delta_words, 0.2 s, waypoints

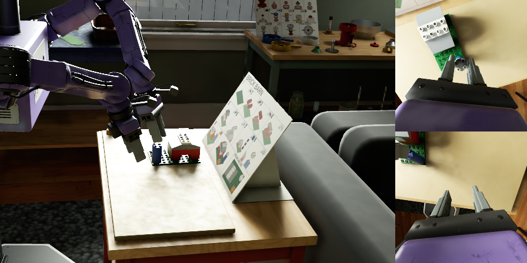R -129 693 1378, 30 94 16, 48 0 -88, 50. L -74 725 1565, 33 94 -9, -27 0 -96, 31. Base. Camera 837, 3 41 91, 100 -7 0

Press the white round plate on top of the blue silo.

R right 0 tipaway 0 L left 1 down 7 near 4 cw 1 close 13 B500500500
